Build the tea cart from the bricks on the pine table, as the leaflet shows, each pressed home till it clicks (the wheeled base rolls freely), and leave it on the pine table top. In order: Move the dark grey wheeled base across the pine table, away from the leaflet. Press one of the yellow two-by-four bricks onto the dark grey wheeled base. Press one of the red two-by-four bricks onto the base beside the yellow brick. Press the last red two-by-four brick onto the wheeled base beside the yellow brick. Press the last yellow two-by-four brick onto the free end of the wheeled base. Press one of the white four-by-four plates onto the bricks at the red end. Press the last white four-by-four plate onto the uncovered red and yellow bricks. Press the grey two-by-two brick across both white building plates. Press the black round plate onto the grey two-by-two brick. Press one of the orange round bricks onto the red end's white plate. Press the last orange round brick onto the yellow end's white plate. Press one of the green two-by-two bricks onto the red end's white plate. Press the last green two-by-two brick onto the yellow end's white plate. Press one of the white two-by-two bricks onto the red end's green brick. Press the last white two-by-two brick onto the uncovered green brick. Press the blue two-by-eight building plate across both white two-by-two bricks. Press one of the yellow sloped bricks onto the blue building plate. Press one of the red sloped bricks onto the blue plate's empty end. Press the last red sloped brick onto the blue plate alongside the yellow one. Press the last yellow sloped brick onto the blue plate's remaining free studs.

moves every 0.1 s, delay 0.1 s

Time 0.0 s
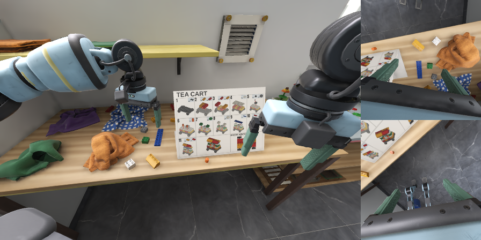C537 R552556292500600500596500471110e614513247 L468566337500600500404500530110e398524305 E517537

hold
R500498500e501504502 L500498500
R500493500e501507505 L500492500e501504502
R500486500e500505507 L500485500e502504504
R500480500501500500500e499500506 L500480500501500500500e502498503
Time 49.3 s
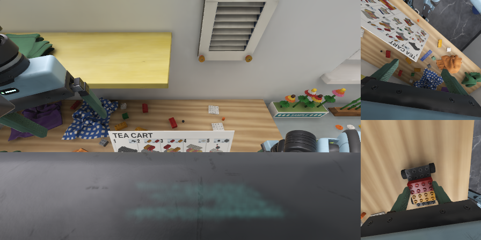C557 R591641285499600500500500400057e645548244 L442556286500600500408500461110e368520271 E500557

R500501500
hold
R500501500500500500510
R500501500500500500509
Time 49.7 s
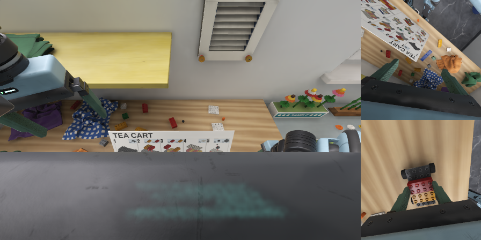C557 R591641285500600500500500400057e645549244 L442556286500600500408500461110e369520271 E500557

hold
hold
R500499500
R500493501
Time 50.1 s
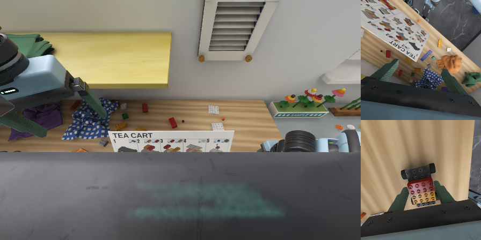C557 R591641285500600500500500400066e645549244 L442556286500600500408500461110e369520271 E500557

R497486504499500502500
R487481514497503505500
R477480525494507508500
R468484533493515508500
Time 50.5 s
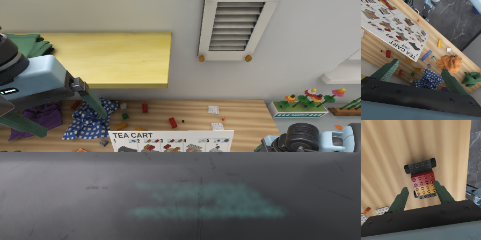C557 R587635289495600497497497400066e645548245 L442556286500600500408500461110e368520271 E500557

R463490536494523506500
R461495536494529504500e481504546
R461498534493533503500e478504545
R459501533493535501500
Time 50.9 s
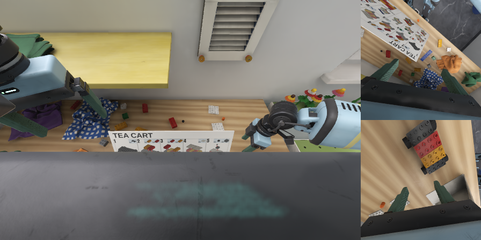C557 R572631304484598492463486408066e639549262 L442556286500600500408500461110e369520271 E500557

R458504531492537500500
R457505530492539499500
R457506529492540497500
R456505527491541496500e463508536
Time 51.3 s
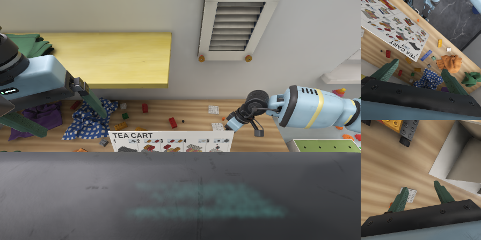C557 R553632318479597490420478444066e627553280 L442556286500600500408500461110e369520271 E500557

R455504526491542496500e461506533
R455504525491542495500e459507531
R455504523491542494500e457507528
R454503522493541493500
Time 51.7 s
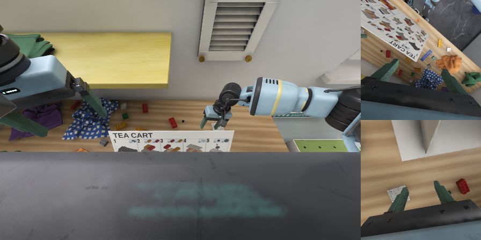C557 R534634329480597489402480504066e610556295 L442556286500600500408500461110e369520271 E500557

R453501522495539492500
R453504520496537492500
R453506519498536492500
R454508518500534491500
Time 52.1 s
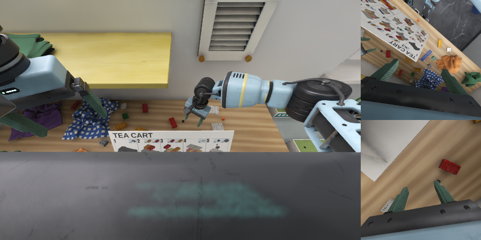C557 R514636338485599491419493558066e589559305 L442556286500600500408500461110e369520271 E500557

R453510517501532491500
R455512514503529491500
R459513511504525491500
R474514507503516494500
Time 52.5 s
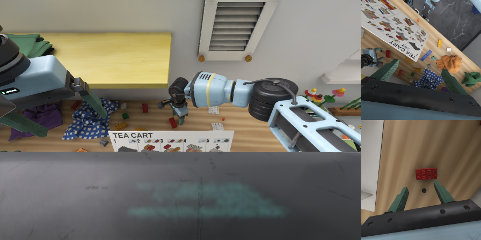C557 R494640344497600497452501588066e563562309 L442556286500600500408500461110e369520271 E500557

R490514503502507498500
R499509502
hold
R500501500
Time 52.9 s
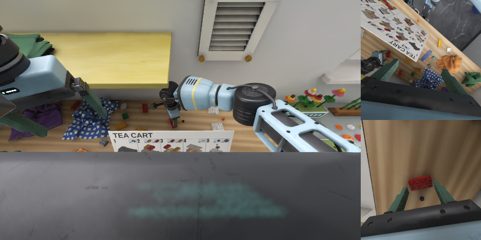C557 R489645346500600500462500592066e551565307 L442556286500600500408500461110e368520271 E500557

hold
hold
hold
hold
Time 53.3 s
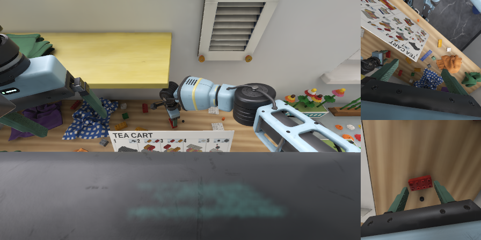C557 R490645346500600500461500592066e551565307 L442556286500600500408500461110e369520271 E500557

R500505499500500500496
R500511499
R500512499
R500508500
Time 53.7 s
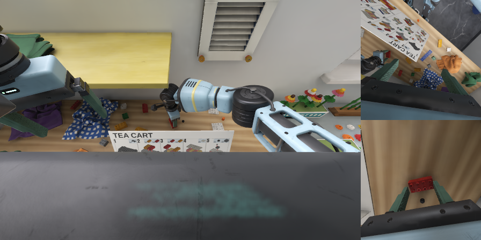C557 R490648346500600500461500592062e551566307 L442556286500600500408500461110e369520271 E500557

R500504500
hold
hold
hold
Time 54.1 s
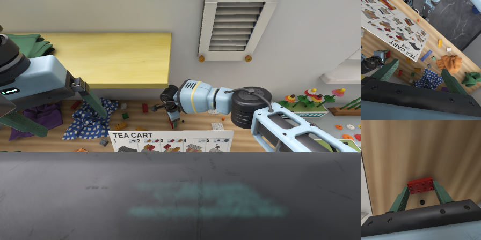C557 R490649346500600500461500592062e550567306 L442556286500600500408500461110e368520271 E500557

R500502500500501499480
hold
R500502500500500500500
R501502500
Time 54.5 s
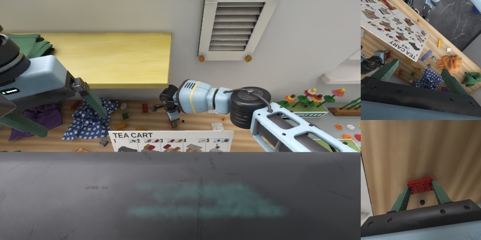C557 R489649346501600500462500593057e549567306 L442556286500600500408500461110e369520271 E500557

R504498500
R508491499
R521486498500501500500
R541485495500503500500
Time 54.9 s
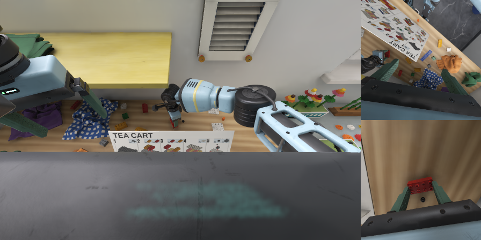C557 R492646345500600500462500592057e552566307 L442556286500600500408500461110e369520271 E500557

R557489492500505500500e561484504
R563491492499506501500
R564494491499506500500
R564495491499506500500
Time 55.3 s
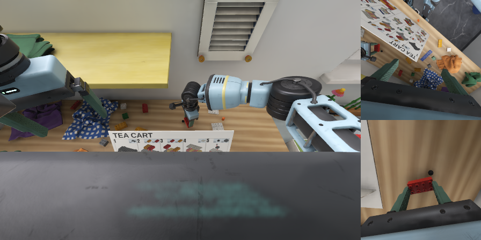C557 R516642343500600501469499595057e576560308 L442556286500600500408500461110e368520271 E500557

R563494488499506500500
R563493485500506500500
R557494475500506500500e553488475
R550495462499507500500e550488471
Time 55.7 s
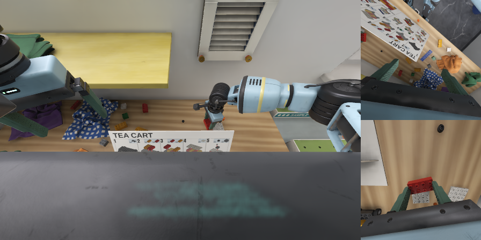C557 R543639336500600501477499597057e601556301 L442556286500600500408500461110e368520271 E500557

R541494453499507500500e546491467
R534493447500506500500e542493464
R530494443499506500500e539495461
R529495442499506500500e536496458
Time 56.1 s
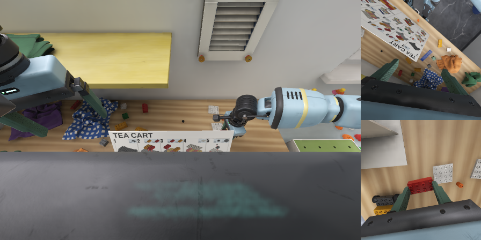C557 R560637316499600501487499599057e622552286 L442556286500600500408500461110e368520271 E500557

R529495443499506500500e534496455
R528495444499506500500e531496452
R523495454500506500500e524496456
R516496468500505500500
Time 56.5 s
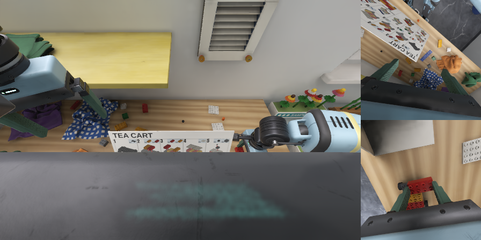C557 R572634291499600501496499600057e637550267 L442556286500600500408500461110e368520271 E500557

R509499482499503500500
R503500493
hold
hold
